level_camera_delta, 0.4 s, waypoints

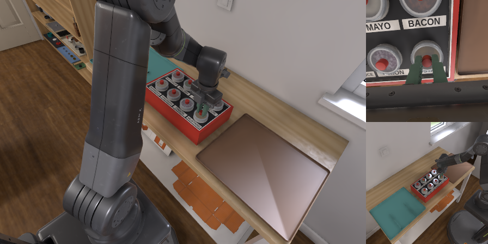R 115 573 533, 0 100 0, 70 0 -72, 16. Base. Camera 689, 5 77 64, 100 -7 0

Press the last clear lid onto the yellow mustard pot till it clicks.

R500501500499500500517 B500500500
